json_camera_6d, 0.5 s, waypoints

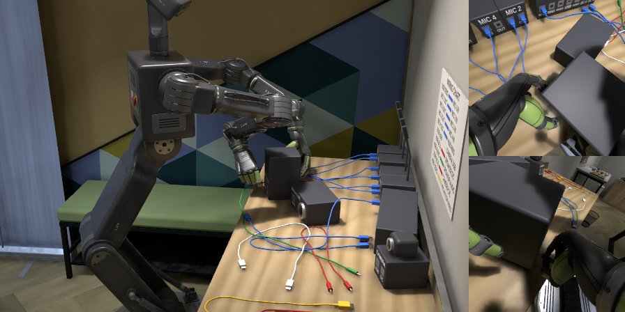R 89 107 1919, 35 87 35, 10 34 -93, 0, tips 18 35 106, 19 53 109, 6 45 62, -10 44 55, -22 42 50. L 196 46 1939, -55 84 0, -83 -54 16, 70, tips 15 -4 124, 24 -90 125, 7 -90 125, -10 -40 66, -21 -39 60. Base. Camera 794, 0 -94 -35
{"right": {"position": [0.089, 0.107, 1.919], "rotation": [0.930, -0.366, -0.033, 0.101, 0.341, -0.935], "gripper": 0.000, "thumb": [0.018, 0.035, 0.106], "index": [0.019, 0.053, 0.109], "middle": [0.006, 0.045, 0.062], "ring": [-0.010, 0.044, 0.055], "little": [-0.022, 0.042, 0.050]}, "left": {"position": [0.196, 0.046, 1.939], "rotation": [-0.134, -0.087, -0.987, -0.827, -0.539, 0.160], "gripper": 0.070, "thumb": [0.015, -0.004, 0.124], "index": [0.024, -0.090, 0.125], "middle": [0.007, -0.090, 0.125], "ring": [-0.010, -0.040, 0.066], "little": [-0.021, -0.039, 0.060]}, "base": [0.000, 0.000, 0.000]}

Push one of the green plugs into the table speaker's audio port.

{"right": {"position": [0.094, 0.107, 1.919], "rotation": [0.931, -0.362, -0.039, 0.094, 0.341, -0.935], "gripper": 0.000, "thumb": [0.022, 0.063, 0.084], "index": [0.026, 0.026, 0.083], "middle": [0.006, 0.045, 0.062], "ring": [-0.010, 0.044, 0.055], "little": [-0.022, 0.042, 0.050]}, "left": {"position": [0.196, 0.046, 1.939], "rotation": [-0.134, -0.086, -0.987, -0.826, -0.540, 0.160], "gripper": 0.070, "thumb": [0.015, -0.004, 0.124], "index": [0.024, -0.090, 0.125], "middle": [0.007, -0.090, 0.125], "ring": [-0.010, -0.040, 0.066], "little": [-0.021, -0.039, 0.060]}, "base": [0.000, 0.000, 0.000]}
